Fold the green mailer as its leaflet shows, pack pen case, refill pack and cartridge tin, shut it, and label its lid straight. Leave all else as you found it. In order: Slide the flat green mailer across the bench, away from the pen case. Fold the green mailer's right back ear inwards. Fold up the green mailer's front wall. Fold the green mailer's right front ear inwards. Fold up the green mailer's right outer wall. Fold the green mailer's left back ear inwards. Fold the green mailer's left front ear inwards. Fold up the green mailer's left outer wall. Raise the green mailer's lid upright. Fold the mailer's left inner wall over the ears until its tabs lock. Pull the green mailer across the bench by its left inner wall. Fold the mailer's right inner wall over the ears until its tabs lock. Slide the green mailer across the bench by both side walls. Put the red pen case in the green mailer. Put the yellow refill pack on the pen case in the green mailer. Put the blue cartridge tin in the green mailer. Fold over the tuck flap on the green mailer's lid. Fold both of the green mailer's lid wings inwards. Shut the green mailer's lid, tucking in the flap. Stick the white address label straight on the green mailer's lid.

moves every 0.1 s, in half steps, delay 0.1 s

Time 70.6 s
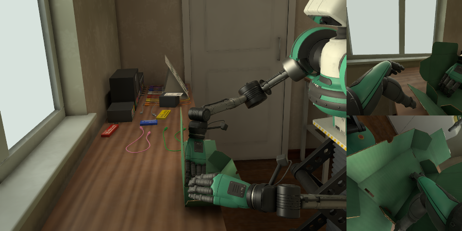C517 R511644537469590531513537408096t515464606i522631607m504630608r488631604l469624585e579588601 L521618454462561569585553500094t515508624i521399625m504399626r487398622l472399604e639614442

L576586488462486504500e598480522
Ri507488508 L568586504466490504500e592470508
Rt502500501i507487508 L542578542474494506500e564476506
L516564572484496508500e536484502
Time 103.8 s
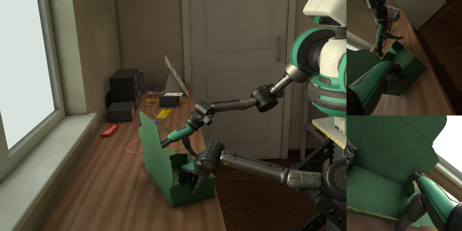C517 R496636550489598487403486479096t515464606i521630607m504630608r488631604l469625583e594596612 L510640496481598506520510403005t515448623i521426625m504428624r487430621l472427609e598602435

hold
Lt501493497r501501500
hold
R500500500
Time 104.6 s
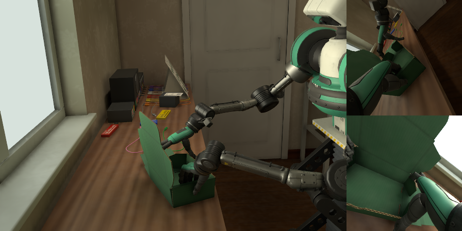C517 R496638550488598486403485479096t515464606i521630607m504633606r488631604l469625583e595596612 L510640496481598506520510403005t515448623i520427625m504429625r488430621l472429609e598602435

R512518470500534496500t500500501e504526464
R512520472502534496500m499494504
R508518480502522496500m499492505r500498502
R504516490500510494500t503500501m499491506
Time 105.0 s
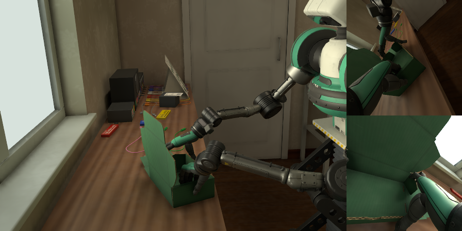C517 R498640545483598489401483500096t513464606i521630607m505636604r488632603l469625583e596601605 L510640496481598506521510403005t515448623i520427625m504429625r488430621l472429609e598602435

Rm499490506 Li501506499r499501500
Rt503500500m499489507
Rt502500500m498489507r500498501 Lr500502500
Rm498488507
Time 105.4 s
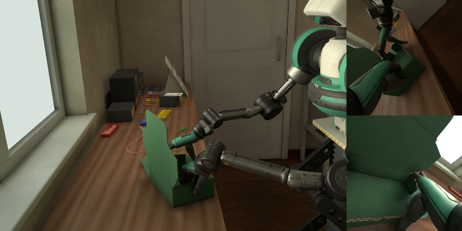C517 R498640545483598490402483502096t514464607i521630607m504635605r487631604l469625583e596602604 L510640496480598506521510403005t515448623i521427625m504429625r487431622l472429609e598602435

Rt502500499m499487507r500498501
R504514500m499487508
Rt503500499m499486508
hold
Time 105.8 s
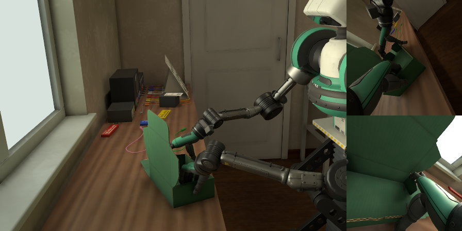C517 R498640545482598490402482502096t515463605i521630607m504633606r487630605l469625583e596602604 L510640496481598506521510403005t515448623i521427625m504429625r488431622l472429609e598602435

Rt501501501m500486508r500501500
Rm500485508r500501499 L500500500498498498500t502487495i499510498m500507498r500503499
L500500502490496496500t504474486i499517495m500510496r500505499
Rm499485508 L498500504484494492500t505466479i499521493m500513495r500506498
Rm499485508 L496502504482492490500
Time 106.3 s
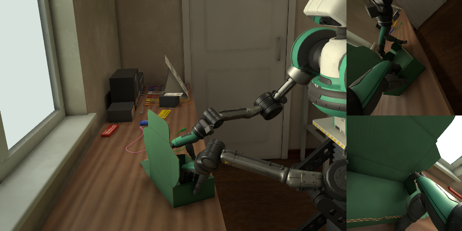C517 R498639545482598490402482502096t516463606i521630607m504632607r487630604l469625583e596602604 L511640496482598503522507403004t515447623i521428625m504430625r487432622l472429609e597601435

Rt500501501m499484507 L496502504484490492500i500521494l500501500
Rm499484507 L498502502490494496500i500520494
R502518500 Lr501504499
Rt500501501m499484507
